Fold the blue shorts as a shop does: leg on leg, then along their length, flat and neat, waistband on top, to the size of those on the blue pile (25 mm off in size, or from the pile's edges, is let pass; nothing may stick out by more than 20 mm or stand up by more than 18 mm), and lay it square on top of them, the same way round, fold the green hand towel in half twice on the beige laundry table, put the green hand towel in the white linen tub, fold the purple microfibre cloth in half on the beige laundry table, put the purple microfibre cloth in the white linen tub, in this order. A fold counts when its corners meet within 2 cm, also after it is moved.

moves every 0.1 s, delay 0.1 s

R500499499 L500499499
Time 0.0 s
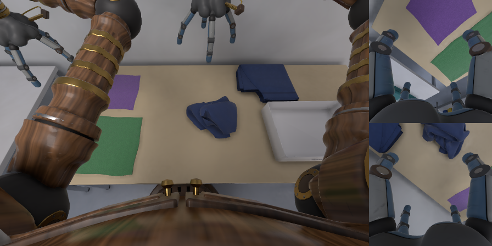C562 R524595397500600500400500499195t500390679i609500679m500609679r391500679e612540342 L360606379500600500600500501195t500610679i610500679m500390679r390500679e459551353

R500498499 L500498499
R500494498e498496502 L500494499e499496500
R500488498e498490502 L500488498e499490500
R500482499e497485502 L500483498e499485500
R500479499e497483502 L500479498e499483500
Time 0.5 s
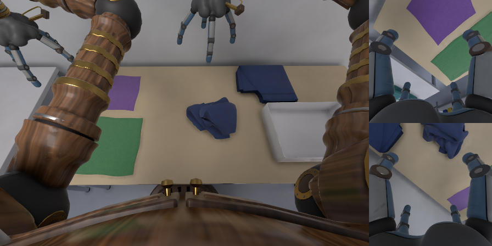C562 R524595397500600500400500499195t500390679i609500679m500609679r391500679e612540342 L360606379500600500600500501195t500610679i610500679m500390679r390500679e459551353

R500474499e497479502 L500474499e498479500
R500472498e497478501 L500472499e498477500
R500477498e497482501 L500477499e498481500
R500484499e497486502 L500483499e499486501
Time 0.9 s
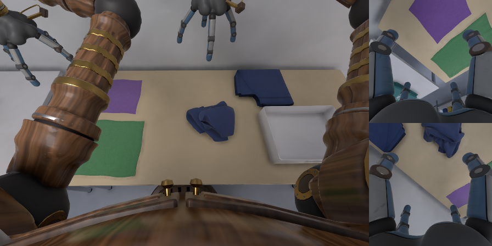C562 R524593397500600500400500499195t500390679i609500679m500609679r391500679e611539342 L360604379500600500600500501195t500610679i610500679m500390679r390500679e459550353

R500483499e498485502 L500483499e499485501
R500480499e498482502 L500480499e499482501
R500477498e497480502 L500477498e499480500
R500478498e497481502 L500478498e499481500
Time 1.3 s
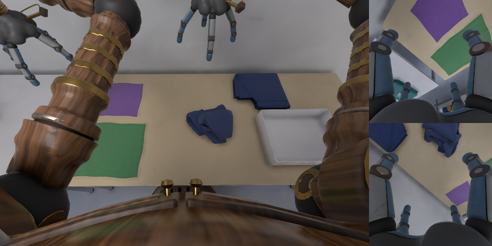C562 R524593397500600500400500499195t500390679i609500679m500609679r391500679e611540342 L360604379500600500600500501195t500610679i610500679m500390679r390500679e459550353

R500479498e497481502 L500479498e499481500
R500479499e497481502 L500479499e499481500
R500478499e497482502 L500479499e499481500
R500481499e497483502 L500481499e499483500
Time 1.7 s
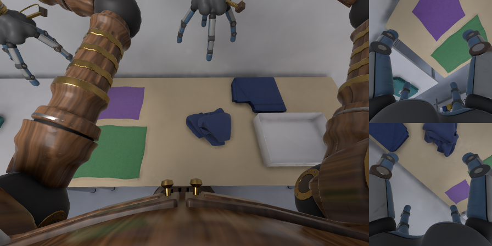C562 R524593397500600500400500499195t500390679i609500679m500609679r391500679e611539342 L360604379500600500600500501195t500610679i610500679m500390679r390500679e459550353

R500482499e497484502 L500481499e499484501
R500480499e498482502 L500480499e499483501
R500478498e498480502 L500478498e499481500
R500477498e497480502 L500477498e499480500
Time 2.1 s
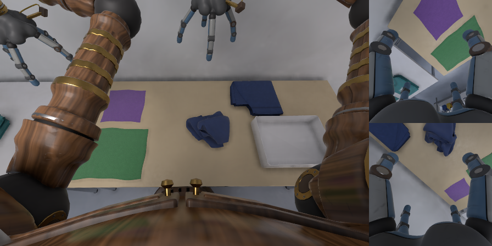C562 R524593397500600500400500499195t500390679i609500679m500609679r391500679e611540342 L360604379500600500600500501195t500610679i610500679m500390679r390500679e459550353

R500478498e497481502 L500478498e499481500
R500482499e498483502 L500482499e499483500
R500487499e498487502 L500488499e499486501
R500493499e498494502 L500494499
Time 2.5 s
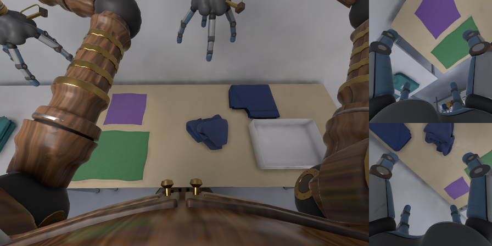C562 R524594397500600500400500499195t500390679i609500679m500609679r391500679e611540342 L360605379500600500600500501195t500610679i610500679m500390679r390500679e459550353

hold
hold
hold
hold
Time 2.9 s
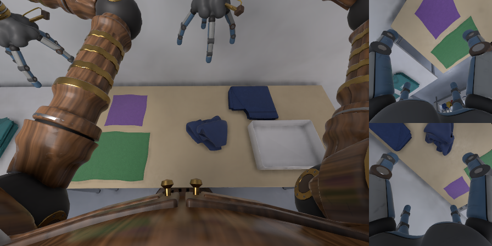C562 R524595397500600500400500499195t500390679i609500679m500609679r391500679e612541342 L360606379500600500600500501195t500610679i610500679m500390679r390500679e459551353

hold
Ri503500499r497500499
Ri512500495r488500495
Ri521500490r479500490
Ri524500487r476500487
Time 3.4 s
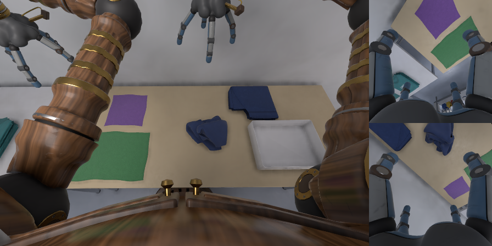C562 R524595397500600500400500499195t500390679i614500678m500609679r386500678e612541342 L360606379500600500600500501195t500610679i610500679m500390679r390500679e459551353

Ri520500487r480500487
Ri516500488r485500488
Rr490500492
hold
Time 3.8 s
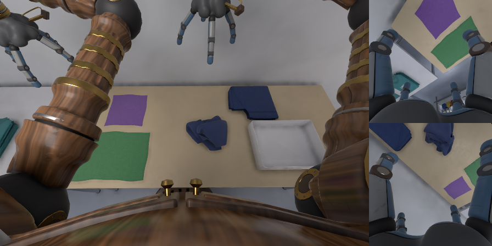C562 R524595397500600500400500499195t500390679i640500662m500609679r360500662e612541342 L360606379500600500600500501195t500610679i610500679m500390679r390500679e459551353

Ri502500498
R500503497t500505500m500495500
R501509496500499500500t500511500m500489500
R501514495500498500500t500512500m500489500
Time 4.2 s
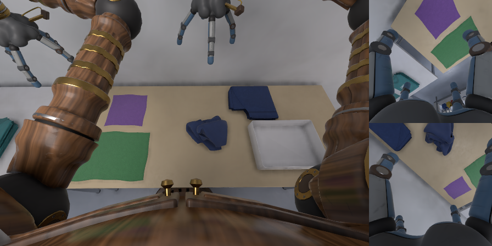C562 R524596397500600500400500499195t500392679i645500658m500608679r354500658e612541342 L360606379500600500600500501195t500610679i610500679m500390679r390500679e459551353

R500515495500498500500t500509500m500489500
R500516495500498500500t500506500m500489500
R500517494500498500500t500505500m500489500
R500518494500497500500t500505500m500489500e502509500
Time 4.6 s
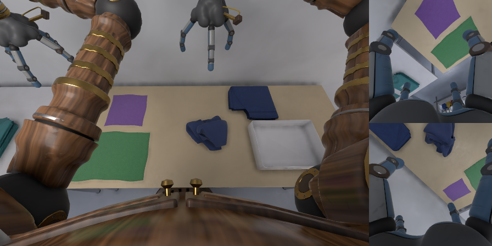C562 R524602395500600500400500496167t500406679i646500657m500593679r354500658e613545342 L360606379500600500600500501195t500610679i610500679m500390679r390500679e459551353

R501518494t500507500m500489500
R501518494500498500500t500508500m500489500
R500519494500497500500t500508500m500489500
R500519494501497500500t500508500m500489500
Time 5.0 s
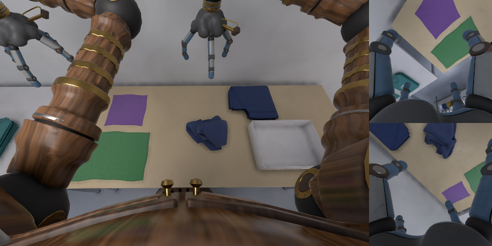C562 R524611393500600500400500492145t500414679i646500657m500579679r354500658e615549342 L360606379500600500600500501195t500610679i610500679m500390679r390500679e459551353

R500520493501498500500t500508500m500489500
R500521493500498500500t500508500m500488500e500512501
R500521494500497500500t500508500m500488500e501510500
R501521494500497500500t500508500m500488500
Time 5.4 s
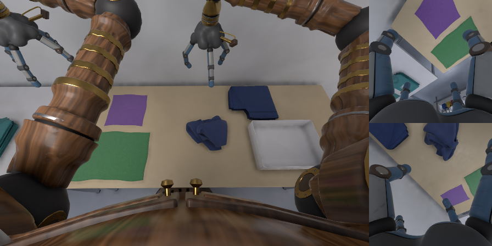C562 R524621391500600500401500488121t500425679i646500657m500565679r354500658e616555341 L360606379500600500600500501195t500610679i610500679m500390679r390500679e459551353

R500522493500497500500t500511500m500487500
R500521493500497501500t500512500m500487500
R501522493500497500500t500512500m500487500
R501522493500497500500t500513500m500494500
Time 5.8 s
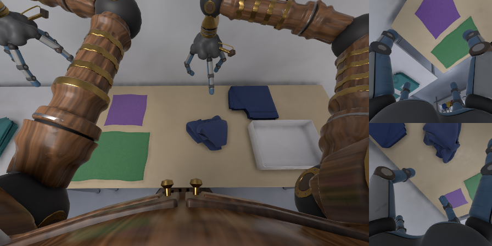C562 R524630389500600500401500483092t500438679i646500657m500550679r354500658e617560341 L360605379500600500600500501195t500610679i610500679m500390679r390500679e459550353

R499522493500497500500t500513499m500494499e499513500
R500523493500498500500t500513499e499511500
R500523493500498500500t500503499i500500501m500493498e499511500
R500523493500497500500t500510496i495500504m500481493r505500504
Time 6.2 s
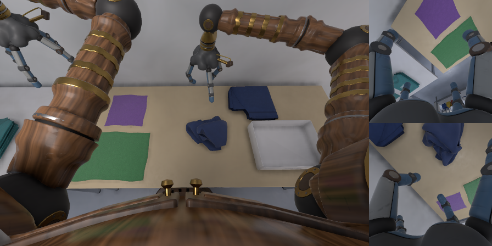C562 R524641386500600500402500479067t500454679i646500657m500541679r354500658e618566340 L360606379500600500600500501195t500610679i610500679m500390679r390500679e459551353

R500521494501497500500t500504500i501500500m500500501r500500499
R501523493501497500500t500501501m500506502r499500499
R500523493500497500500t500499502
R500523493500497500500m500504501
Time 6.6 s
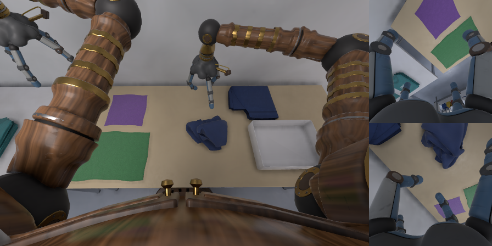C562 R525651384500600500403500475056t500460678i645500658m500536678r356500658e619571339 L360606379500600500600500501195t500610679i610500679m500390679r390500679e459551353

R500522493500497500500e499512499
R501522493500497500500e499510499
R500522494500497500500
R500522494
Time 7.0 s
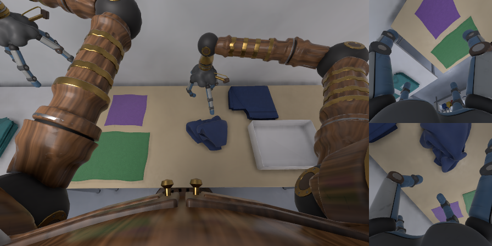C562 R525662381500600500405500470060t500460678i646500657m500540679r354500657e619577339 L360606379500600500600500501195t500610679i610500679m500390679r390500679e459551353

R500521494501498500500
R501521493501497500500
R500521493500497500500
R500520494500497500500e498510499
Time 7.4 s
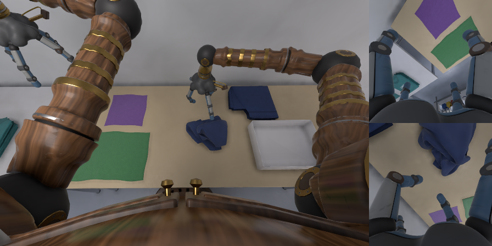C562 R525672379501600500406501466060t500460678i646500657m500540679r354500658e618583338 L360606379500600500600500501195t500610679i610500679m500390679r390500679e459551353

R500520494e498509499
R501519494500498500500e497510499
R500519494500497500500e498511498
R500518495e498511498
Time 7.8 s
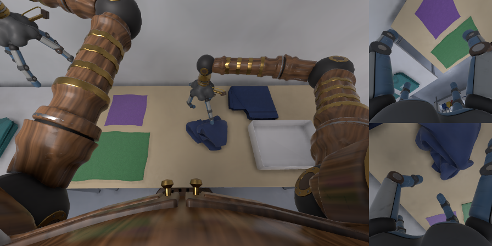C562 R525681377501600500407500463060t500460678i646500657m500540679r354500658e618587337 L360606379500600500600500501195t500610679i610500679m500390679r390500679e459551353

R500518494500498500500e497510499
R500517495500498500500
R500516495501498500500
R500515495501498500500
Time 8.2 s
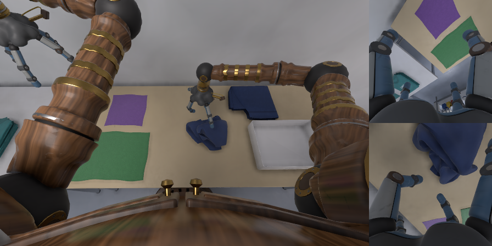C562 R525690375500600500409500460060t500460678i646500657m500540679r354500658e617591336 L360606379500600500600500501195t500610679i610500679m500390679r390500679e459551353

R500515495500498500500
R501511496500498500500
hold
R500500499
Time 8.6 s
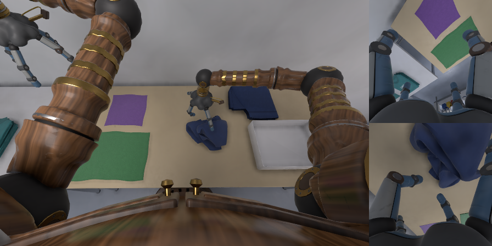C562 R525696373501600500410500457060t500460678i646500657m500540679r354500658e617595335 L360606379500600500600500501195t500610679i610500679m500390679r390500679e459551353

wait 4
R500498498
hold
hold
hold
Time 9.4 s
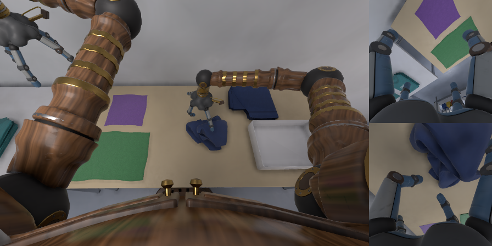C562 R525696373501600500410501457060t500460678i646500657m500540679r354500658e617595335 L360606379500600500600500501195t500610679i610500679m500390679r390500679e459551353

R500503499500501500500t500504500m500495500
R500507499500502500500
R500510498500502500500t500504500m500495500
R501511498500502500500i499500500m500496499
R501513498500503500500t500510496i495500504m500485494r505500504
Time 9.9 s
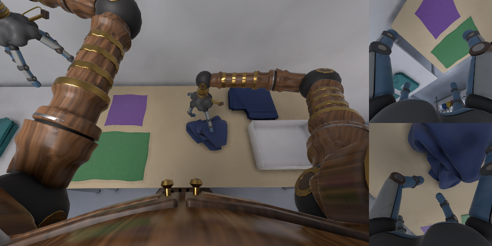C562 R525699373500600500409500459051t500464678i646500657m500535679r354500658e616597335 L360606379500600500600500501195t500610679i610500679m500390679r390500679e459551353

R500515498500504500500t500501500i501500500m500498500r499500500
R500516497501504500500t500506498i498500502m500491497r503500503e496508499
R500516497501503500500t500497502i502500498m500507503r498500498
R500516498500503500500
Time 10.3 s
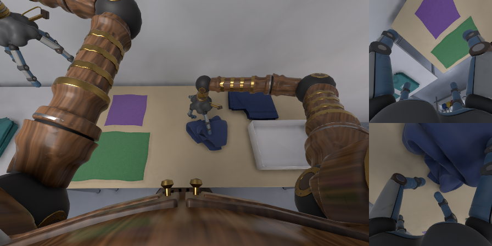C562 R525706373501600500407500464038t500469677i645500658m500527677r355500659e615601334 L360606379500600500600500501195t500610679i610500679m500390679r390500679e459551353

R500517497500504500500
R500516496
R500515495501502501500
R500513496
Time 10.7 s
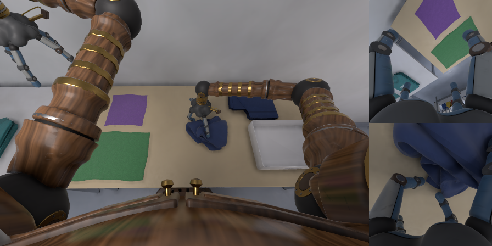C562 R525713372501600500405501468046t500467678i646500657m500533679r355500658e614605332 L360606379500600500600500501195t500610679i610500679m500390679r390500679e459551353

R501512497500501500500i500500501
R501510498
R500508498
R499505499i498500502
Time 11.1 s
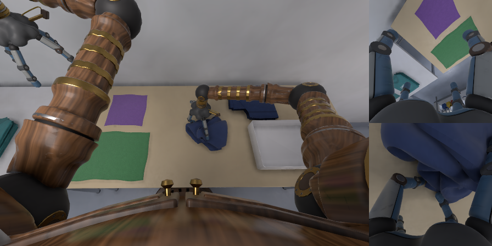C562 R525719371500600499405500470046t500467679i647500656m500533679r355500657e613609331 L360606379500600500600500501195t500610679i610500679m500390679r390500679e459551353

Rm500501500
Ri498500502
hold
Ri498500502
hold
Rt500499501i498500502
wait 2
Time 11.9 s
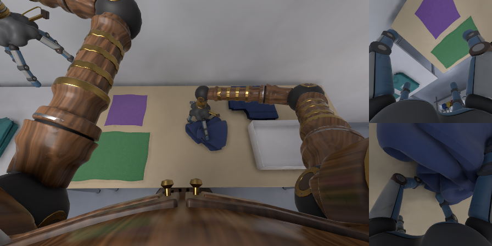C562 R525720371500600499405500469047t500467679i646500658m500534679r355500657e612609331 L360606379500600500600500501195t500610679i610500679m500390679r390500679e459551353

R501500497
R502501495t500501500i499500500m500498500
R501501495t500504498m500495498r501500501
R500501496t500509496i497500502m500488495r504500503
R500501497t500513494i495500504m501483492r507500506
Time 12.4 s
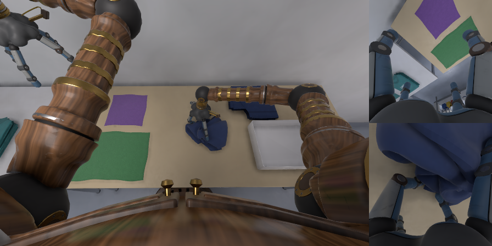C562 R525720370500600499405500470044t500468678i643500660m499532678r355500658e613610330 L360606379500600500600500501195t500610679i610500679m500390679r390500679e459551353

Ri494500505m501485493r508500506
Rt500514492i495500504m501479488r508500506
Rt500516491i495500504m500478486r508500506
Rt500514492i493501505m500481488r508500505
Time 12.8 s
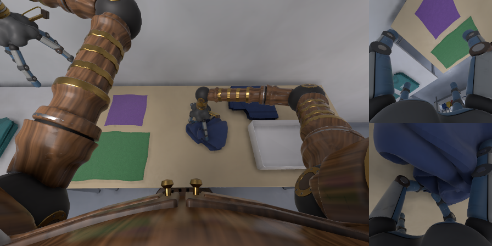C562 R525720369500600499405500469011t500483671i637499665m500513669r363500664e613610330 L360606379500600500600500501195t500610679i610500679m500390679r390500679e459551353

Rt500510495m500486492r508500505
R500500500t500511494i494500504m500484490r508500505
Rt500513494i495500503m500484491r507500504
Rt500512496i496500503m500488496r508500504
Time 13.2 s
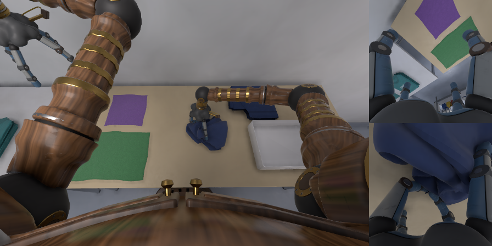C562 R526720369500600498405500469000t500487671i633500668m500507667r373500671e613610330 L360606379500600500600500501195t500610679i610500679m500390679r390500679e459551353

Rt500508499i496500502m500493500r508500504
Rt500506500m500497502r506500503
Rt500505499i498500502m500498502r501500501
Rt500501499i504500497m500504503r489500494
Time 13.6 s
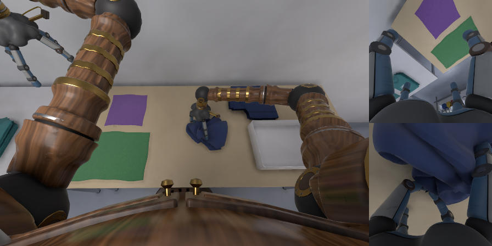C562 R526720369501600498405500469001t500487676i632500669m500507671r382500675e613610331 L360606379500600500600500501195t500610679i610500679m500390679r390500679e459551353

Rt500494501i511500492m500511505r481500489
Rt500491502i512500490m500513505r478500486
Rt500491503i510501491m500513505r482500487
Ri507501494m501511504
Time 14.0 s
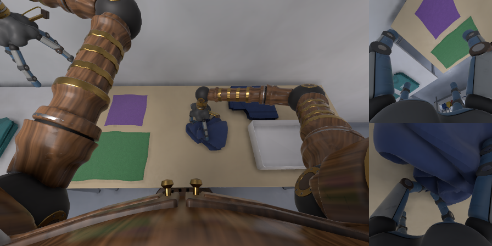C562 R526720369500600499405500470013t500482677i642500661m500515676r364500666e613610330 L360606379500600500600500501195t500610679i610500679m500390679r390500679e459551353

Rt500496502m501510504
Ri502500498
Rt500501501i499500501m500503503
Rt500504498i497500503m500496498r500500501
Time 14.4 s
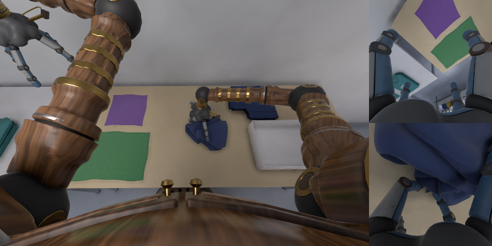C562 R525720370500600500405500470023t500478679i649500655m500521678r354500658e613610330 L360606379500600500600500501195t500610679i610500679m500390679r390500679e459551354

Rt500515492i493500506m500481490r506500505
Rt500523486i493500506m500470480r507500506
Rt500518489i493500506m500476484r510500508
Rt500515490i492500506m500478484r506500504
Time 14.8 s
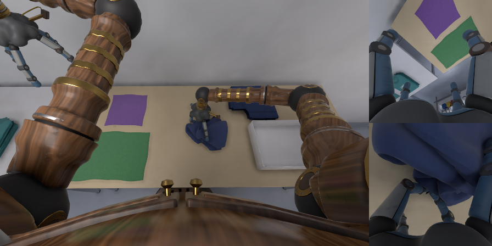C562 R525721369500600499405500470001t500489674i643500660m500509672r363500665e613610330 L360606379500600500600500501195t500610679i610500679m500390679r390500679e459551353

Rt500517488i492500506m500475481r504500503
Rt500518487i492500506m500474480r501500501
Ri492500506r499500499
Ri492500505
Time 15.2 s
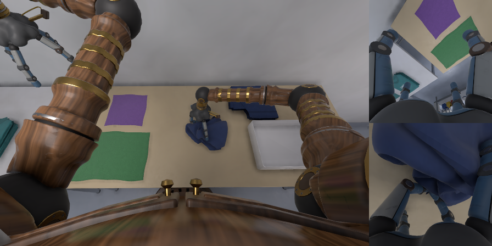C562 R525720369500600499405500470000t500489673i637500665m500509672r370500671e613610330 L360606379500600500600500501195t500610679i610500679m500390679r390500679e459551353

Ri492500505
Ri492500505r504500502
Ri492500505r506500503
Ri492500505r506500503
Ri492500505r506500503
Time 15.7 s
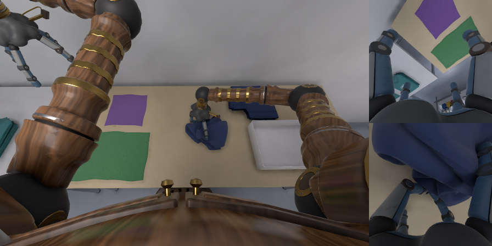C562 R526720369500600499405500469000t500489673i633500667m500509672r374500672e613610330 L360606379500600500600500501195t500610679i610500679m500390679r390500679e459551353

Ri492500505r506500503
Ri492500505r506500503
Ri492500505
Ri492500505r503500501
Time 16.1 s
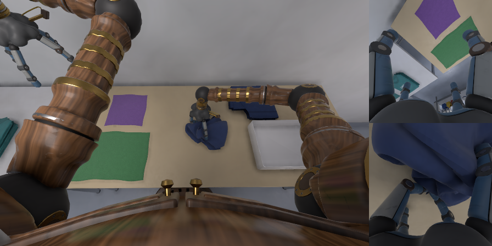C562 R526720369500600499405500469000t500489673i631500669m500509672r381500676e613610330 L360606379500600500600500501195t500610679i610500679m500390679r390500679e459551353

Ri492500505
Ri492500505
Ri492500505
hold
R500500500i492500505
R499498503
R498495506i492500505
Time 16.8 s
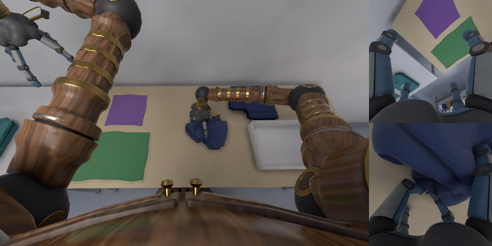C562 R525720370500600498405500469000t500489673i629500670m500509672r384500677e613610331 L360606379500600500600500501195t500610679i610500679m500390679r390500679e459551353

R498493508
R498492509
R498490510e496493506
R498488510e496491507
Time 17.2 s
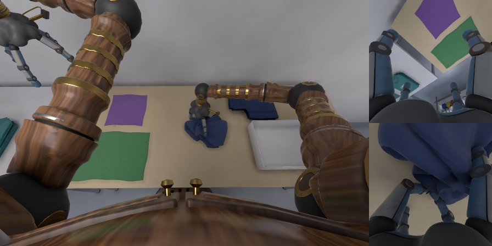C562 R525717373500600499405500470000t500489673i624500674m500509672r384500677e612608332 L360606379500600500600500501195t500610679i610500679m500390679r390500679e459551353

R498486509
R497486508
R497485508
R497484508
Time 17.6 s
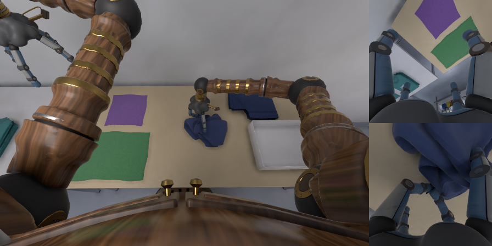C562 R524712378500600500405500470000t500489673i622500675m500509672r384500677e611605334 L360606379500600500600500501195t500610679i610500679m500390679r390500679e459551353

R497484507
R498485506
R498485505
R498486504
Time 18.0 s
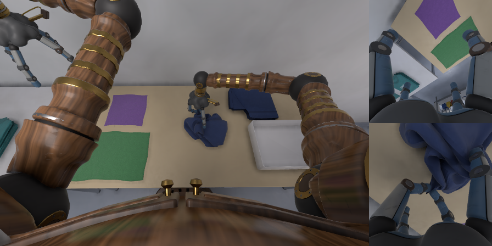C562 R523705381500600500405500470000t500489673i622500675m500509672r384500677e611601336 L360606379500600500600500501195t500610679i610500679m500390679r390500679e459551353

R498487504
R499488503
R499493501
R500498499
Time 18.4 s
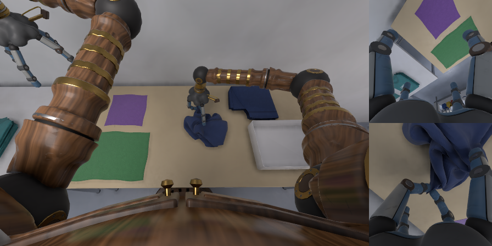C562 R522700383500600500405500470000t500489673i622500675m500509672r384500677e611599337 L360606379500600500600500501195t500610679i610500679m500390679r390500679e459551353

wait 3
R500499499
hold
R500494498500501500500e498496503
R501485497500504500500e502492502
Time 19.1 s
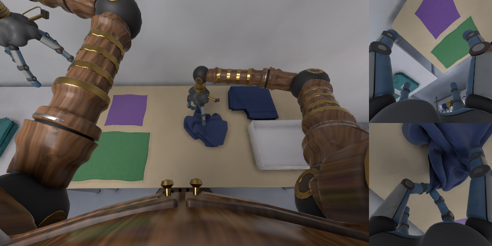C562 R522699383500600500405500470000t500489673i622500675m500509672r384500677e610599337 L360606379500600500600500501195t500610679i610500679m500390679r390500679e459551353

R502478497500506500500e504491501
R502474496500506500500e505490501
R502473496500507500500e505490501
R502473496500507500500
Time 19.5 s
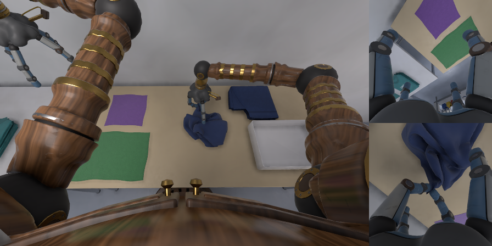C562 R522690382500600500402500478000t500489673i622500675m500509672r384500677e613594337 L360606379500600500600500501195t500610679i610500679m500390679r390500679e459551353

R502472496500507500500
R502471496500508500500
R502470495499508500500
R502469495499508500500e502485503
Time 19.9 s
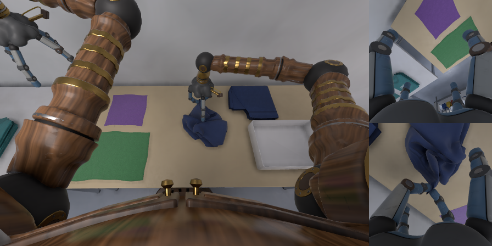C562 R523678380500600501400500490000t500489673i622500675m500509672r384500677e617590337 L360606379500600500600500501195t500610679i610500679m500390679r390500679e459551353

R503469495500508499500
R502468495500508499500
R502467495500509500500
R502467495499509500500
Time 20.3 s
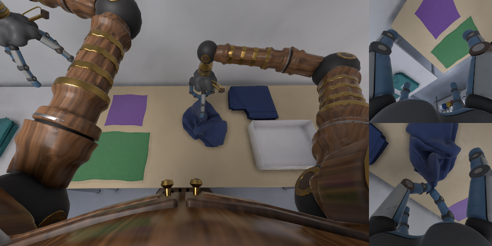C562 R524664379500600501400500503000t500489673i622500675m501509672r384500677e619583337 L360606379500600500600500501195t500610679i610500679m500390679r390500679e459551353

R503467495499509500500e504484501
R503466495500509500500
R503466495500510500500
R502466495499511500500
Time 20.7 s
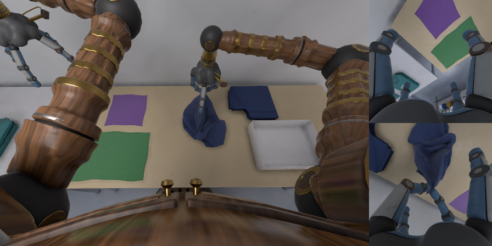C562 R526649377500600501402500517000t500489673i622500675m501509672r384500677e622577337 L360606379500600500600500501195t500610679i610500679m500390679r390500679e459551353

R502466494499511500500
R503466495500512500500e501483501
R503465495500512500500e501481501
R503465494499512500500e501481501
